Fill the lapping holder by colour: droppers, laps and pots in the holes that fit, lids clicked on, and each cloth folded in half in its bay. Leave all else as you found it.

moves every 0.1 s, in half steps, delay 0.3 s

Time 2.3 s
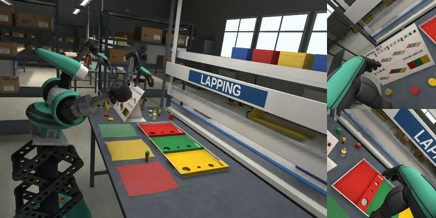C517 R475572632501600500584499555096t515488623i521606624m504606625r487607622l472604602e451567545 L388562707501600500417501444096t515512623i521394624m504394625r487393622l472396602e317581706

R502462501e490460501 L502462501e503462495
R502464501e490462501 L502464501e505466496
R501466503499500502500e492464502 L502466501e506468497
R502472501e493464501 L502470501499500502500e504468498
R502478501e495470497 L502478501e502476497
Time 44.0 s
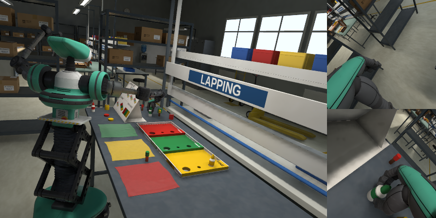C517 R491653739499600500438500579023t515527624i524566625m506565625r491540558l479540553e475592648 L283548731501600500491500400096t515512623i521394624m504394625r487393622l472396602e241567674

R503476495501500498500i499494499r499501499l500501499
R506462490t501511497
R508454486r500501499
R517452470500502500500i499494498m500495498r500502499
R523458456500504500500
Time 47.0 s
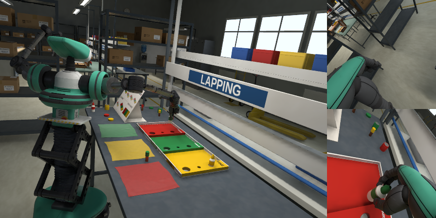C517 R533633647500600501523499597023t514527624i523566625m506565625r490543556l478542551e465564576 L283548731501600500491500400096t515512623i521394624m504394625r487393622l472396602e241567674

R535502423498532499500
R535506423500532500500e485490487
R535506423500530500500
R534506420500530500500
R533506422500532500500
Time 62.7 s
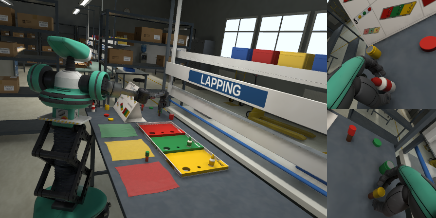C517 R512651744500600500496500600030t515524624i524568625m506569625r490540566l479539559e474596648 L363652731501600500428500430039t515481624i524427625m506427625r490460566l479461560e263605689

Rt500503500i500495500 Lt500496500i500505500m500505500
Rt500503500i500495500m500495500 Lt500496500i500505500m500505500
Rt499504500i500494500m500495500 Lt500495500i500505500m500505500
Rt500499500i500499500m500495500 Lt500499500i500501500m500501500
Rt500499500m500495500 Lt500495499i500502499m500502499r500500499l500500499
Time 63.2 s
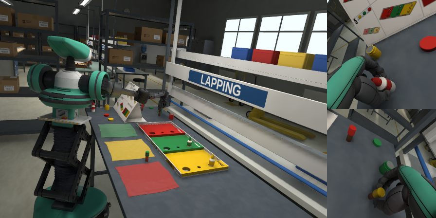C517 R512651744500600500496500600019t516527624i524561626m506562625r490540566l479539559e474596648 L363652731501600500428500430027t515475625i524434625m506434626r490460566l479461560e263605689

Rt500503500i500497499m500500499 Lt501490498i499504499m500504498r500500497l501500497
Rt500509499i499494499m500499499r500500499l500500499 Lt501487496i499505498m500505497
R500500500t500510498r500500497l500500497 Lt501488497m500505498r500500497l501499497
Rt501509498m500498499 Lt501488497i499507498m500507498r500500497l501500497
Ri499494498m500497499r500500497 Lr500500497
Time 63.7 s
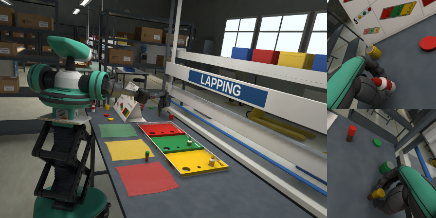C517 R512651744500600500496500600017t515527625i524559626m506558625r490540566l479539559e474596648 L363652731501600500428500430024t515474625i524435626m506435625r490460564l479461558e263604689

Rr500500497l501501498 Lr500500497l500500498
Rt502509498l501501498
Rr500500497l501501498 Lr500499497l500500498
Rr500500497l500500498
Rl500500498 Ll500499498
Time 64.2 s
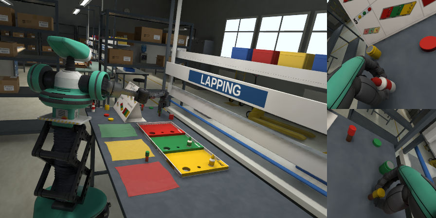C517 R512651744500600500496500600015t514529624i524558626m506558625r490540561l479540555e474596648 L363652731501600500428500430023t515474624i524436625m506436626r490460560l479460554e263605689

Rt502510497m500497498r500501497l500500498 Lr499499498
R500498500l500501498 L500498500
R501490498i498493497 L500490500
R501478498r499501499 L500480500r500498499l500499499
R502462497500498500500t502511498l500501499 L500468500
R502450492t502511497r499502499 L498458499
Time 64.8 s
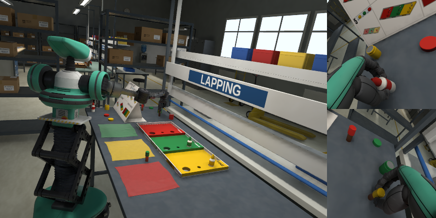C517 R512651744500600500496500600015t515529624i524559626m506558625r490541557l479541552e474596648 L363652731501600500428500430023t515474624i524436625m506436626r490459557l478460552e263605689

R503440483498500499500t502512497m500496499 L497450498
R502434476498502499500i499492498 L496446495499496502500
R502440460499506502500 L492450493499490502500
R499450444499508502500t501511497 L489458487500484500500
R498458435500508500500 L484468484502480501500
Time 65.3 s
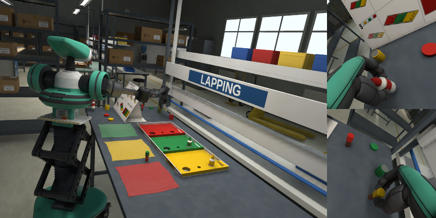C517 R512638741501600500496500600014t515529624i524559626m506558625r490543556l478542551e476592644 L362641730500600500429500430023t515474624i524436625m506436626r490457556l478459551e262601690

R496460434500508500500 L481474480502476501500
R498466439499508502500 L480480482499478502500
R496472450499506502500 L484484484500482500500
R498478462499504502500 L490488490500486500500
R499484474499504502500 L493492492500490500500
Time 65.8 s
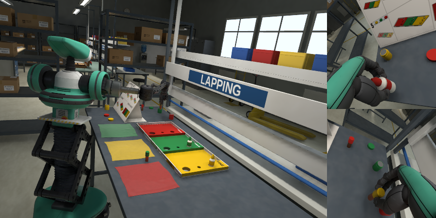C517 R512627726500600500503500600014t515529624i524559626m506558625r490543556l478542550e481584626 L358633727500600500442500418023t515474624i524436625m506436626r490457556l478459551e260598690

R499490486 L495494497499494502500
hold
hold
hold
B498499498
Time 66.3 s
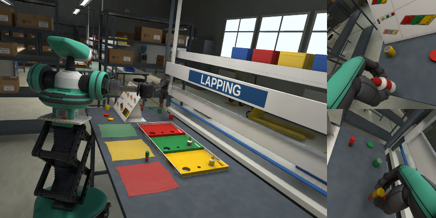C517 R511624720500600499506501600014t515529624i524559626m506558625r490543556l478542550e482579619 L356631725500600500449500414023t515474624i524436625m506436626r490457556l478459551e260598690

B493496494
B486491487
R503498495 B478486480
B470481474
B464478468
B459475464
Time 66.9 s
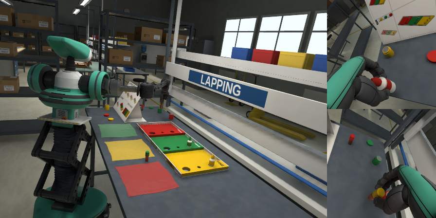C517 R515624714500600499508501600014t515529624i524559626m506558625r490543556l478542550e484580610 L360632722500600499447499415023t515474624i524436625m506436626r490457556l478459551e265597688

B456473460
B453472459
B453472458
B453472459
B456473461
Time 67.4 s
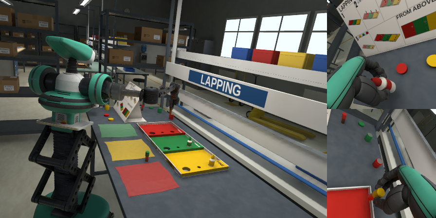C517 R536624672500600499521501598014t515529624i524559626m506558625r490543556l478542550e493580571 L383632698500600500437500423023t515474624i524436625m506436626r490457556l478459551e285597676

B459475464
L499500502 B465479468
B471482473
B478486480
B485490487
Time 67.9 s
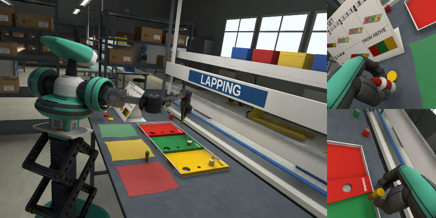C517 R553624621499600500534501594014t515529624i524559626m506558625r490543556l478542550e496580530 L405631669499600500427500432023t515474624i524436625m506436626r490457556l478459551e304597661

Rt503511497i498491497m500497499 B493496493
B499497493
L497502505498500499500 B501495485
B500490472
L505498496 B499485458
